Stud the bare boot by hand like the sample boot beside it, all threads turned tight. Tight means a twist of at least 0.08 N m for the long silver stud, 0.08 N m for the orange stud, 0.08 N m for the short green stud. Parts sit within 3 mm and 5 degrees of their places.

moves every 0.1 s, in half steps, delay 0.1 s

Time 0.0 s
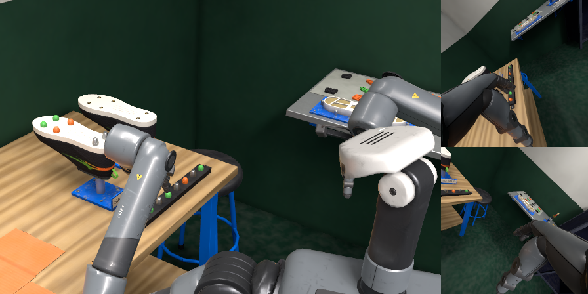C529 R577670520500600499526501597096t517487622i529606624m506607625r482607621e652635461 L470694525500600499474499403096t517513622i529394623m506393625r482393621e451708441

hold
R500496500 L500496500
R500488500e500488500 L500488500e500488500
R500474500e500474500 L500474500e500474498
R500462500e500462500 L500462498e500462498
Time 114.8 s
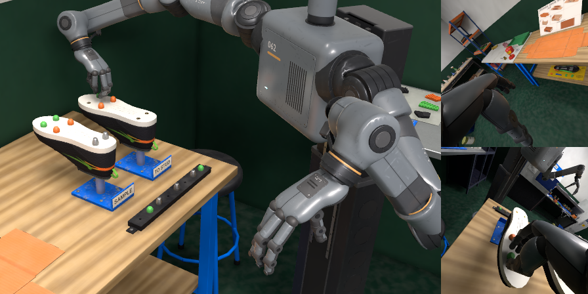C529 R417696677499600500584501446021t516527624i525564624m506566625r487541560e473620674 L533652436501600501590499544096t517513622i529394623m506393625r482393621e609666477

R498498502502380500500r500499505
R496498502502378500500i500501500r500500504
R496498502502378500500r500500503e504448498
R498498500502378500500
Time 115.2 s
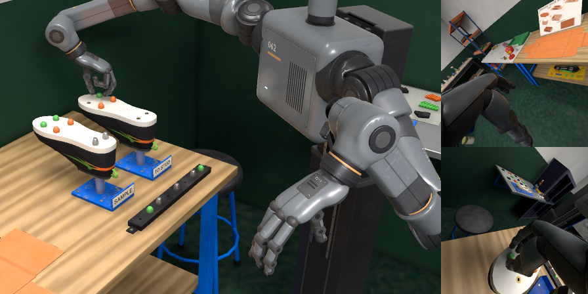C529 R416696677499600499591501542022t516527624i525566625m506566625r487540566e471613671 L532652436501600501590499544096t517513622i529394623m506393625r482393621e609666477

R498498500502378500500
R498500500502378500500
R498500498502378500500
R500498498500382500500
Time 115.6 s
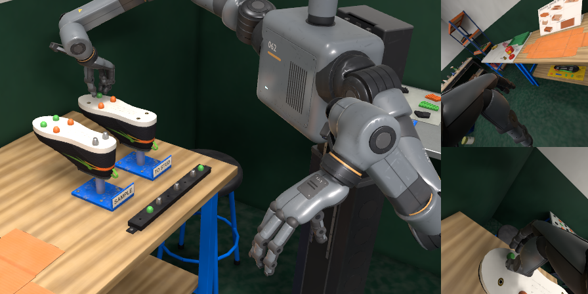C529 R416696677500600500523500597022t516527624i525566625m506566625r487540567e480604678 L532652436501600501590499544096t517513622i529394623m506393625r482393621e609666477

R500500496500382500500
R500502496500382502500
R502504498500380502500
R502506498500384500500t500503500i500497500m500497500
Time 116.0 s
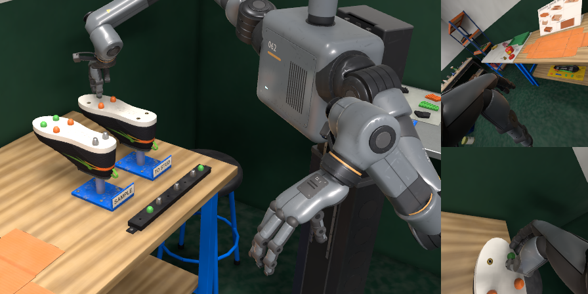C529 R416696676500600500448500585022t516527624i525566625m506566625r487540567e496601689 L533652436501600501590499544096t517513622i529394623m506393625r482393621e609666477

R502508498500390500500t500505500i499494500m500495500
R504508500500404500500t500505500m500495500
R502506502500440502500t500505500i499494500m500495500
R500502504498478502500t500505500i499494500m500500499
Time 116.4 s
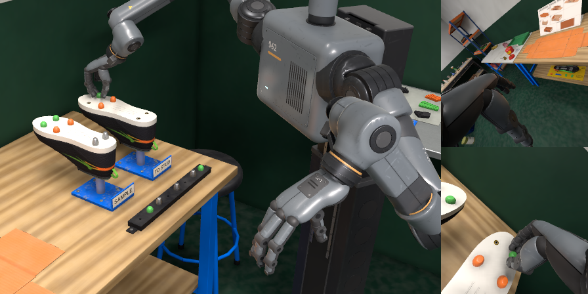C529 R416697676500600501406500533011t516532624i525559625m506561625r487540567e508599693 L533652437500600501590499544096t517513622i529394623m506393625r482393621e609666477

R498502502t500499500i499494500m500501500
Rt501503499i500498499m500498499
R500502502500506498500t501508497i500496498m500495499r500500498
R500504502500536498500t501511497m500494499r500500497
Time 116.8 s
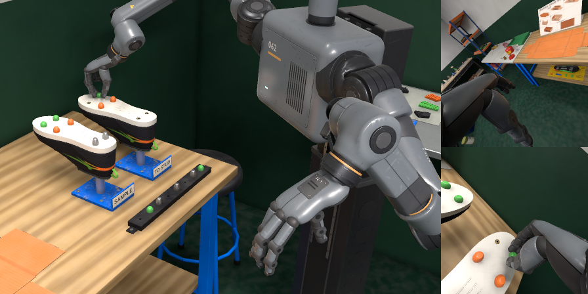C529 R416697676500600500406500534010t517532624i524558625m506561624r487540566e508599693 L533652436501600501590499544096t517513622i529394623m506393625r482393621e609666477

R498504502498574500500i500496498
R498504502500600500500t501510497i500495498m500495498r500500497
R498504504500616500500t501511497m500494498r500500497
R498502504500620500500t501512496i500494498m500493497
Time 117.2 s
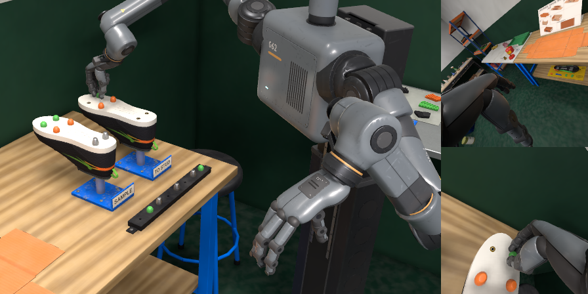C529 R416698676500600499447501585009t517533623i524558625m506560625r487540562e496601689 L533652436500600501590499544096t517513622i529394623m506393625r482393621e609666477

R500502504500622498500t501513496r500500497e412516447
R500504504500622498500
R502502504502622498500r500501497
R504502504502620498500
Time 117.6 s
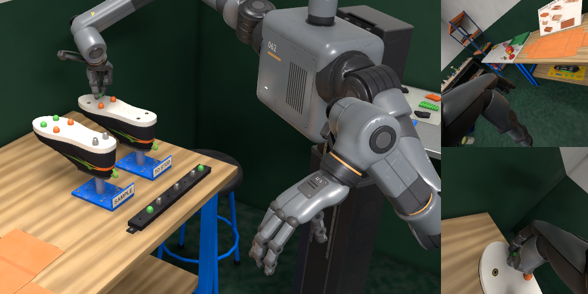C529 R416698677499600499533501594009t517533623i524557624m506560624r487541559e480605678 L533652436501600501590499544096t517513622i529394623m506393625r482393621e609666477

R504504504500622498500
R506504501500622500500r500501499
R506504499500620500500
R506504499498620500500
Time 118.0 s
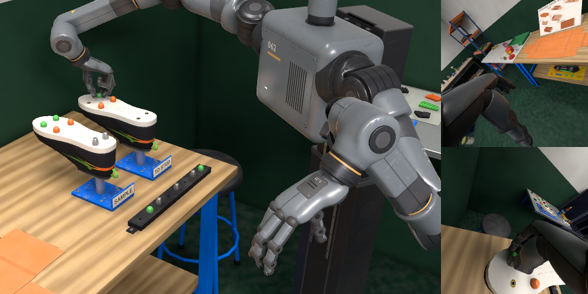C529 R416698678500600501595500533009t517533623i524557624m506560624r487542557e471615671 L532652436501600501590499544096t517513622i529394623m506393625r482393621e609666477

R506504499498620500500
R506504497498620500500e507532513
R506504497498620500500
R504504496498620500500
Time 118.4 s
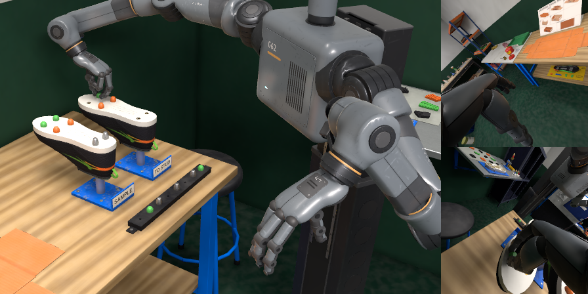C529 R417697678500600501579501438009t516533623i524557624m506559624r487542557e473622673 L532652437501600501590499544096t517513622i529394623m506393625r482393621e609666477

R504504496498620500500
R502504496498622500500
R500504496498620500500t501511497i500496499m500495498r500501499
R500502496498614502500t501505499i500498500m500498499
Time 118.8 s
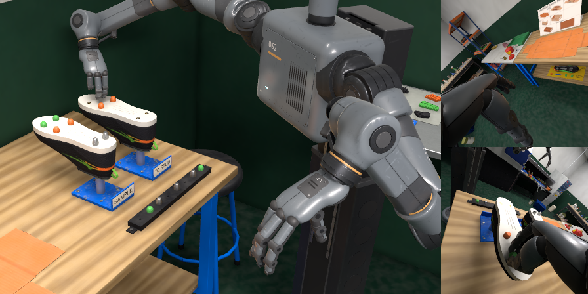C529 R417697677501600501502501400009t516533623i524557624m506560624r486543557e486614686 L533652437500600501590499544096t517513622i529394623m506393625r482393621e609666477

R500500496498602502500t500499500i500501500m500500499r500499500
R498498498498536500500m500501500r500499501
R498494502498456500500t501498500i500502500m500501500
R496494502500404502500t501498500i500503500m500502500e438550468
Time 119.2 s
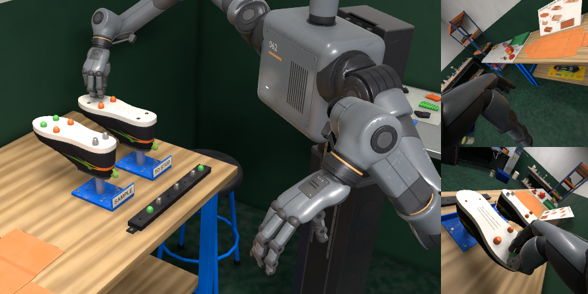C529 R417697677501600500488500401012t516531624i524558624m506561624r487542557e492610689 L533652436500600501590499544096t517513622i529394623m506393625r482393621e609666477

R496496502500386502500t500496500i501506500m500504500
R498494502502380500500t500497500i501507500m500504500r500499504
R500494502502378500500r500498506
R500494500502380500500r500498506
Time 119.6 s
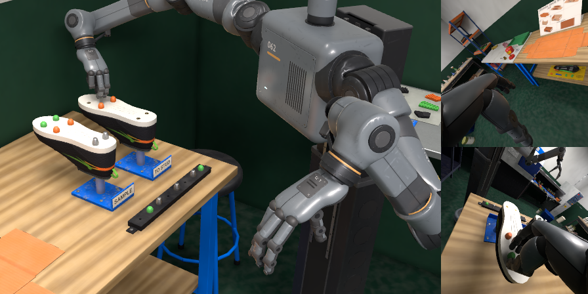C529 R417696677500600500567500426021t516527624i525565624m506565624r487541561e477621678 L532652436501600501590499544096t517513622i529394623m506393625r482393621e609666477

R498496500502380500500r500500505
R496498502502378500500e474474465
R496498502502378500500r500500502
R498498502502378500500
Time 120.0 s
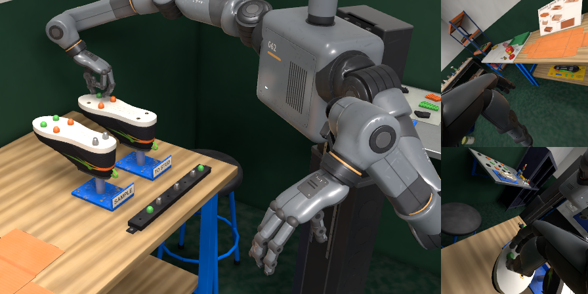C529 R416696677499600500600501505022t516527623i525566624m506566624r487540566e471617671 L532652436501600501590499544096t517513622i529394623m506393625r482393621e609666477

R498498502502378500500t501500500r500500501
R498498500502378500500
R498498498500378500500
R498498498500380500500
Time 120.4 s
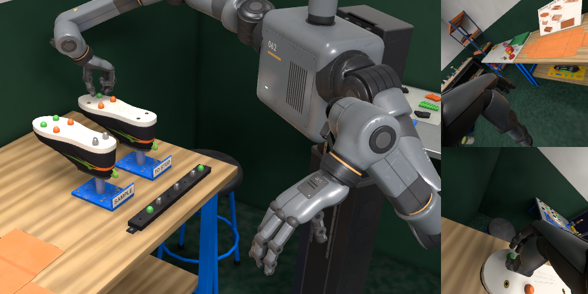C529 R416696677500600499548500588022t517527624i525566624m506566624r487540567e477608676 L532652436501600501590499544096t517513622i529394623m506393625r482393621e609666477

R498498498500380502500
R500500496500380502500
R500500496500380500500
R500504498502382500500
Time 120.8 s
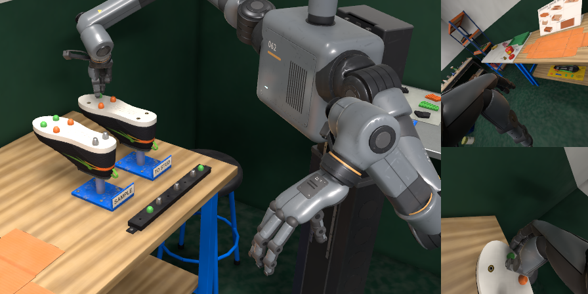C529 R416696677500600499472501596022t517527624i525566624m506566624r487540567e491602686 L533652436501600501590499544096t517513622i529394623m506393625r482393621e609666477

R502508498500382502500t500502500i500499500m500499500
R504508498500390500500t500505500i500496500m500495500e574490530
R504506500500402500500e561496522
R500504500498432502500t500505500i500496500m500495500
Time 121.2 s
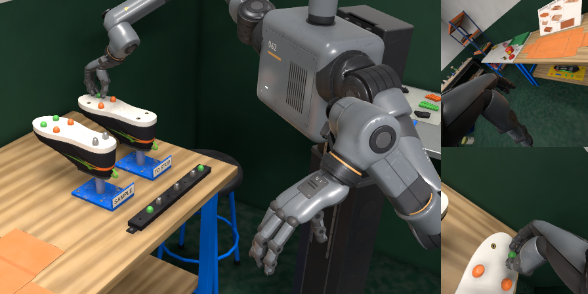C529 R416697676501600501411501545015t517531624i525563624m506562625r487540567e506600693 L533652437501600501590499544096t517513622i529394623m506393625r482393621e609666477

R498502504498470502500t500504500i500496500m500501500
R498502502t500504500i500496500m500501500
Rt500499500i500495500
Ri500495500
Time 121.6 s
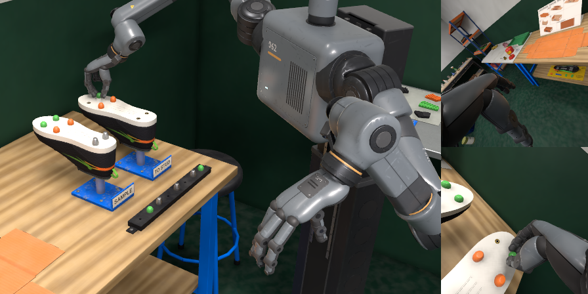C529 R416697676500600500405500533012t517532624i524558625m506562625r487540567e508599693 L533652436500600501590499544096t517513622i529394623m506393625r482393621e609666477

R500504502498524498500t500502500i500498500
R500504502498558498500t500508498i500499499m500498499r500500499
R498504502500588500500t501511497i500497498m500496498r500500497
R496504504502608500500t501510497i500496498m500495498
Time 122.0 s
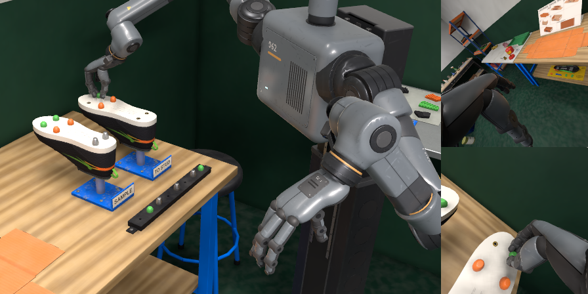C529 R416698676500600499424501565009t516534624i524558625m506562624r487540565e502600691 L533652436500600501590499544096t517513622i529394623m506393625r482393621e609666477

R497502506502618500500t502510497i500495498m500495498r500500497
R499502506502622500500t502511497i500494498m500494498r500500497e410518451
R501502506500622498500t502513496r500500497
R503502506500620498500r500500497
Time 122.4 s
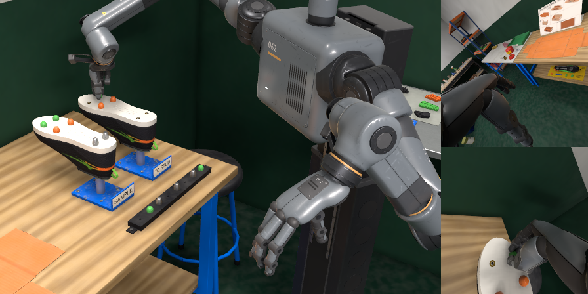C529 R415698677499600499502501600008t516534623i524557624m506561624r487541562e485604682 L533652436501600501590499544096t517513622i529394623m506393625r482393621e609666477

R504502504500620498500r500500497e434528447
R504502504500620498500
R506502503500618498500t502513496r500501498
R508502501500620498500
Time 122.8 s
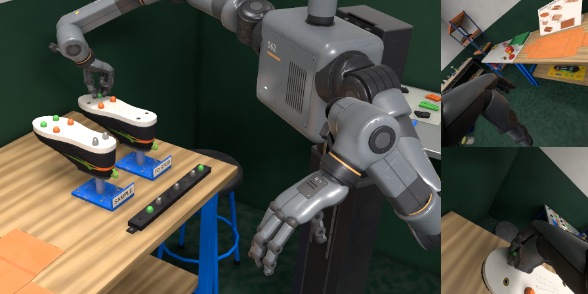C529 R416698677499600500579501561008t517534623i524557624m506561624r487541558e473611673 L532652436501600501590499544096t517513622i529394623m506393625r482393621e609666477

R508504499500620500500
R508504499498618500500r500501499
R508504497498618500500
R506504497498620498500
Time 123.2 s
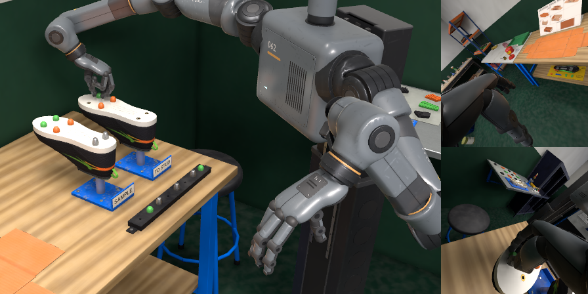C529 R416697678499600501597501477008t517533624i524556624m506560624r487542557e471621671 L532652437501600501590499544096t517513622i529394623m506393625r482393621e609666477

R506504495498620498500
R504504496498620500500
R504506496498620502500e563458562
R501504494498620502500
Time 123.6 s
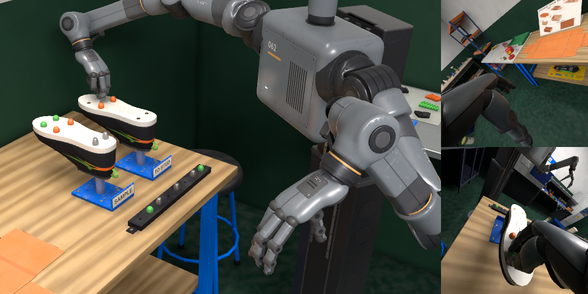C529 R417697678500600502545502410008t516534623i524556624m506561624r487542557e480619681 L532652437500600501590499544096t517513622i529394623m506393625r482393621e608666477

R499504494496622500500
R497504494496622500500t504514496i500496499r500501499
R497502494498612502500t502506498i500498499m500498499
R498500496498598502500t500499500i500500499m500500499r500499500
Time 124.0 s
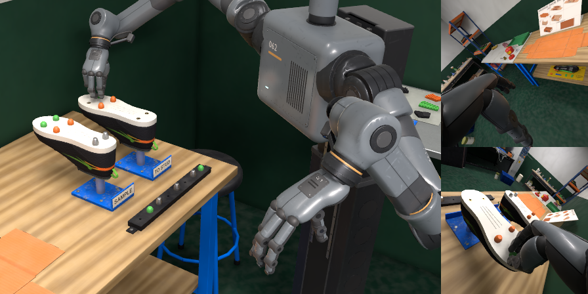C529 R417697677501600501460501408009t516533624i524556624m506561624r486543556e496605690 L533652437500600501590499544096t517513622i529394623m506393625r482393621e609666477

R498498498498546502500i500501500m500501500r500499501 L498500498
R498496500500474502500t500499500i500502500m500502500
R498494502500420502500t500498500i500503500m500502500
R498494504500392500500t500497500i500504500m500504500
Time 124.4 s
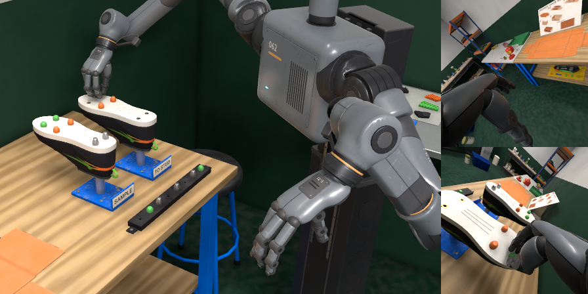C529 R417697676500600500466500406013t516531624i525558624m506563624r487542557e496606690 L533652436500600501590499544096t517513622i529394623m506393625r482393621e609666477

R498494504500382500500t501496500i501507501r500499504
R500496504502378500500t501497500r500499505e420562450
R500496502502378500500t501499500r500499505
R498496500502378500500i500502500r500499505
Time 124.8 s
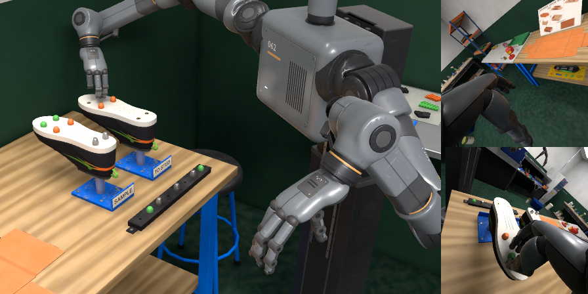C529 R417696677499600500551500414021t516527624i525565625m506566624r487541562e480619681 L533651436501600501590499544096t517513622i529394623m506393625r482393621e609666477

R498498502502378500500r500499504 L500502500
R496498502502378500500r500500503
R496498502502378500500
R498498500502378500500r500500501
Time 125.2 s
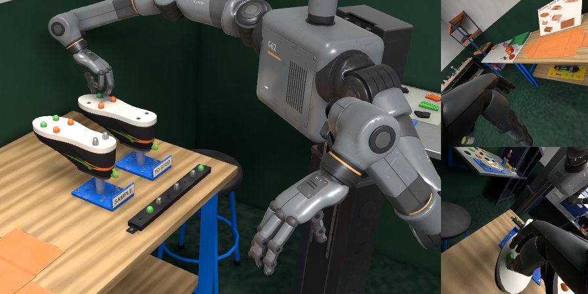C529 R417696677499600500600501496022t516527624i525566625m506566624r487540566e472620672 L532652437501600501590499544096t517513622i529394623m506393625r482393621e609666477

R496496500502378500500
R496496502502380500500e515446510
R496498502502378500500
R498498500502380500500
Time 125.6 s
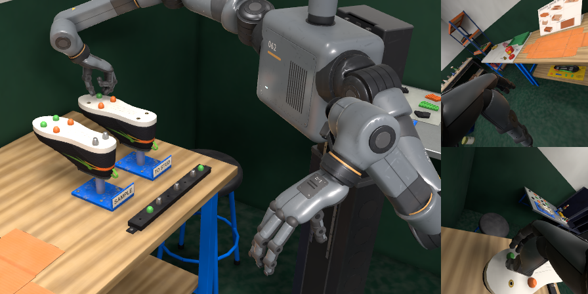C529 R416696677500600500566500575022t516527624i525566625m506566624r487540567e475610674 L532652436501600501590499544096t517513622i529394623m506393625r482393621e609666477

R498498498500378500500
R500498496500380500500
R500500496500382500500
R500502498500382500500
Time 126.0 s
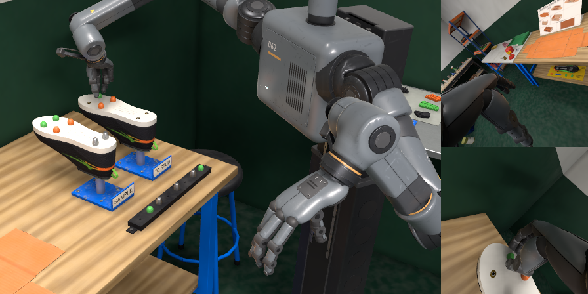C529 R416696677500600499482501598022t516527624i525566625m506566624r487540567e487603684 L532652436501600501590499544096t517513622i529394623m506393625r482393621e609666477

R502504498500382502500
R502506498500382502500t500501500
R504508498500390500500t500506500i500496500m500496501
R504508500500402500500e556494520
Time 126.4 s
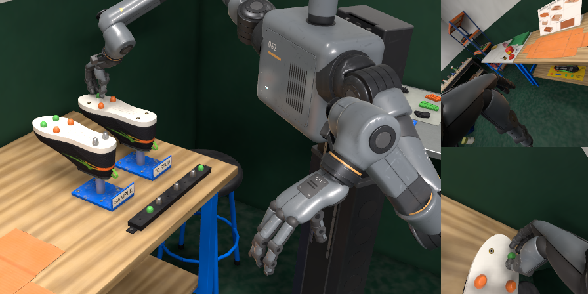C529 R416697676501600500414501552017t517530624i525564625m506564625r487540567e503599692 L533652437501600501590499544096t517513622i529394623m506393625r482393621e609666477

R500506502500434502500t500506500i500495500m500495500e536500512
R498502502498472502500t500505500i500495500
Rt500500499i500495500m500500499
Ri500495500
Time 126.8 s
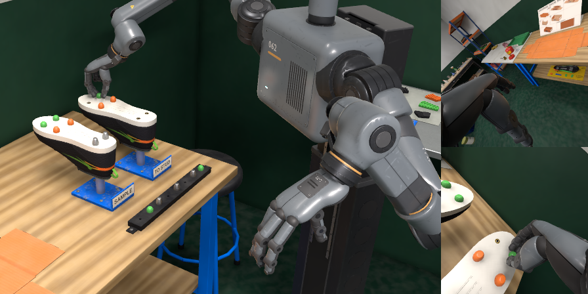C529 R416697676500600500405500532011t517533624i525559625m506562625r487540567e508599693 L533652437500600501590499544096t517513622i529394623m506393625r482393621e609666477

Rt500503499i500499500m500499500
Rt501509498i500498499m500497499r500500499
Rt501513497i500497498m500495498r500500497
R500502502t501510498m500496499
Rt501510498m500496499r500500497
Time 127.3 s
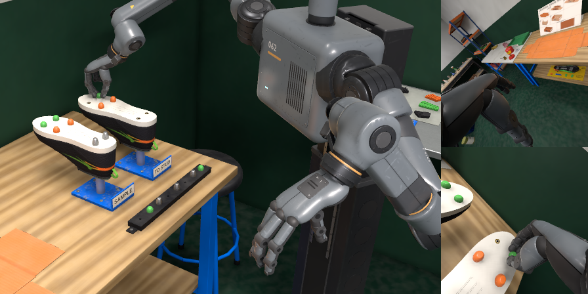C529 R416698676500600500405500533009t517534623i525558624m506561624r487540565e508599693 L533652436500600501590499544096t517513622i529394623m506393625r482393621e609666477

Rt501511497i500496499m500495499r500500497
Rt501512496i500495499m500495498r500500497
Rt501513495m500494497r500500497
R498504502500508500500t502516495i499493498m500493497r500500497
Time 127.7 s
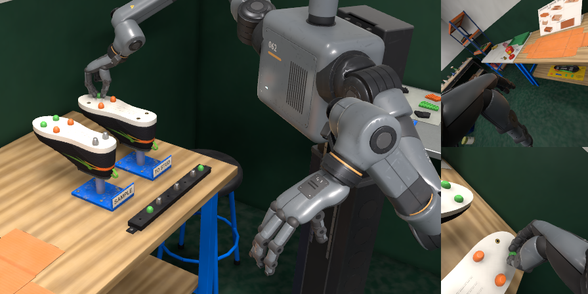C529 R416697676500600500406500533008t517535623i524558625m506561624r487540561e508599693 L533652436500600501590499544096t517513622i529394623m506393625r482393621e609666477

R498506504500536500500t502517494i499493497m500492496
R499510506500570500500m500492497r500501498
R499514508500596498500
R501514510500610498500r500501499
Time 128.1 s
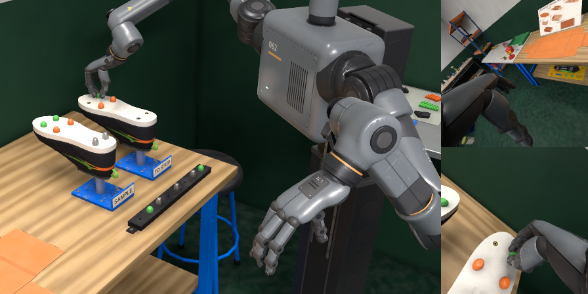C529 R416698676500600499423500563007t517535623i524557624m506561624r487541558e501600691 L533652436500600501590499544096t517513622i529394623m506393625r482393621e609666477

R501516510502616498500r500501499
R503514508502618498500
R505514508502618498500e420524448
R507516505500618498500e426526446
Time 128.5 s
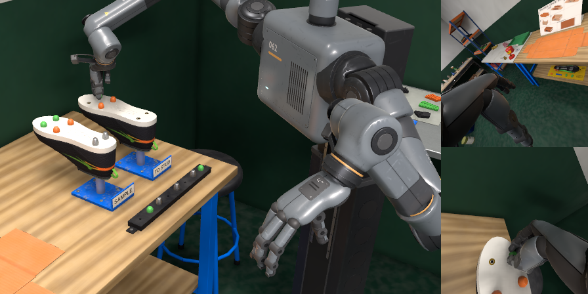C529 R416698677499600499496501600008t517535623i524558624m506561624r487542557e484604682 L533652436500600501590499544096t517513622i529394623m506393625r482393621e609666477

R509516505500616498500
R508514503500616496500
R508516501500618496500
R510516499500618496500
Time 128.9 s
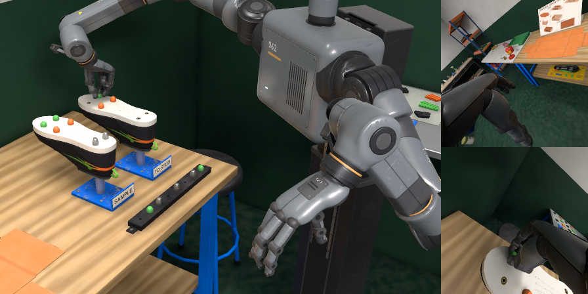C529 R416698677498600500580502560008t516535623i524557624m506560624r487542557e474612673 L532652436500600501590499544096t517513622i529394623m506393625r482393621e609666477

R510516499500616496500
R508516497500616496500
R507516493500616496500
R507516491498616498500
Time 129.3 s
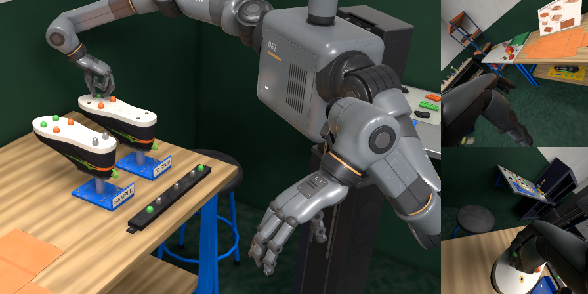C529 R416698678499600501599502489007t512534623i524554623m506560624r487542557e471621671 L532652437500600501590499544096t517513622i529394623m506393625r482393621e608666477

R503516490498616498500 L500500498
R501516490498616496500e537498544 L500500498
R497516490498616498500e550478553
R495516490498616498500e562458556 L496500498
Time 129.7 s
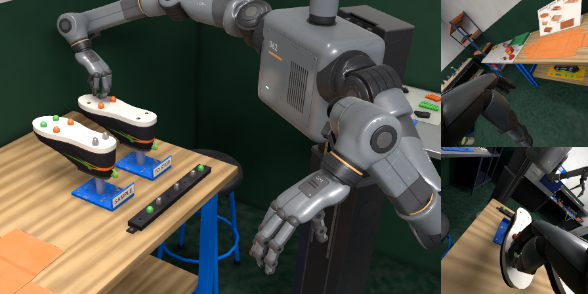C529 R417698678499600501549501413004t505535622i524549621m506561624r487542557e480620681 L533652437500600501590499544096t517513622i529394623m506393625r482393621e608666477

R491516491498618498500
R489516493498616498500t513518495i500504502r500501499
R487514495498604498500t512517495i500504502
R488514497498584498500
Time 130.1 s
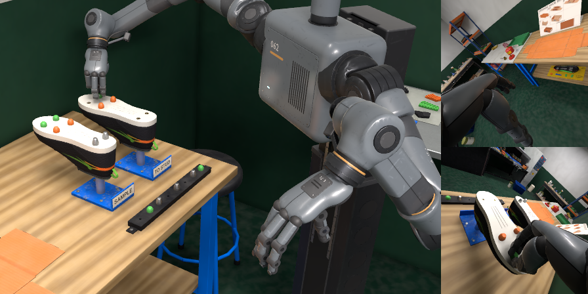C529 R418698677500600501479501402002t507536622i523546619m506562624r486543556e494608690 L534651436500600501590500544096t517513622i529394623m506393625r482393621e609666477

R488514497498550498500
R488512499t508511497i500505502m500494498
R490506501t503503500i500502501m500498500 L488500503
R492498501t501499500m500501500
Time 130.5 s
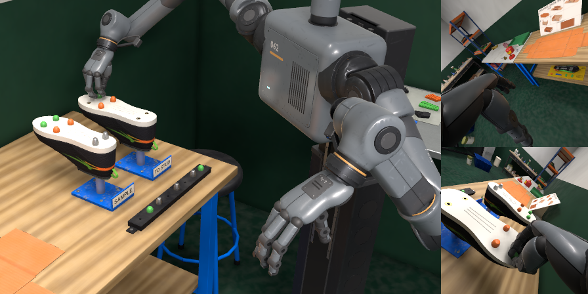C529 R418698677500600500452500412001t505536621i523544619m506563624r486543556e498604691 L534652436500600501590499544096t517513622i529394623m506393625r482393621e609666477

R492494499500502500500t501498500m500501500
R492486499t502498500i500504501m500502500
R494474501t502498500i500505501m500502500 L496500500
R494468503t503493500i501513502m500506500r500499502
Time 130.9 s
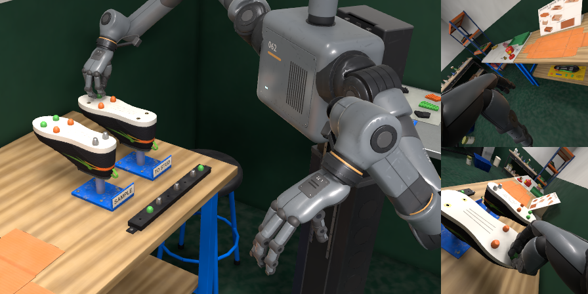C529 R417695677500600500451500413007t507533622i524547619m506565624r486543556e499602691 L533651436501600501590499544096t517513622i529394623m506393625r482393621e609666477

R498480500t506493501i501516503r500498506
Rt507494502i501515504m500502501r500497507
R502500500t506497501i501510503r500498506
Rt504499501i500506502r500500505
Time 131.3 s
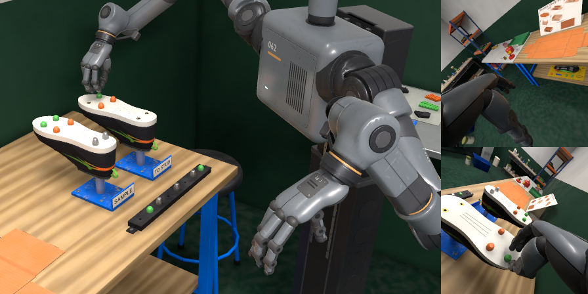C529 R417692677500600500451500413024t513526623i525563623m506569625r487540562e500601691 L532651436501600501590499544096t517513622i529394623m506393625r482393621e609666477

R504500496500496500500t503501501i500502501m500498500
R510492477500478500500
R519484452500454500500t501501500r500500501 L502502500
R534486424500422500500
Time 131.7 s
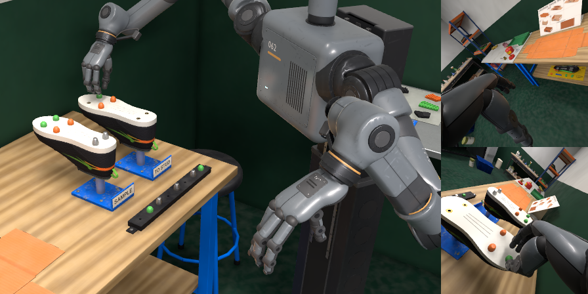C529 R418691674500600500461500408024t516526624i525567625m506567625r487541566e500601691 L532651437501600501590499544096t517513622i529394623m506393625r482393621e609666477

R546494403502398500500 L502500498
R551498392502388500500 L500500498
R552498388500384498500
R552498388500384498500i500501500
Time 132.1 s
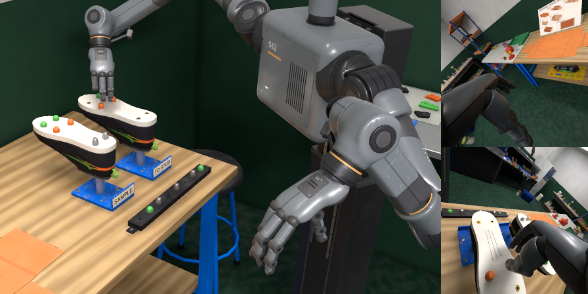C529 R428690653499600501534501406024t516527624i525566625m506567625r487540567e492607688 L532652436501600501590499544096t517513622i529394623m506393625r482393621e609666477

R552498388500382500500e440526462
R554496388500382500500
R554494388502384498500
R554498388502384498500
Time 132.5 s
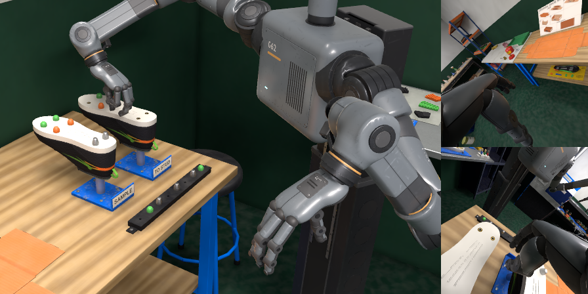C529 R440689629499600500594501465024t516527624i525567625m506567625r487540567e478613679 L532652437501600501590499544096t517513622i529394623m506393625r482393621e609666477

R552498388500384500500
R553498390500386500500
R553498390500386500500e439516402
R553502392502386500500e444500389
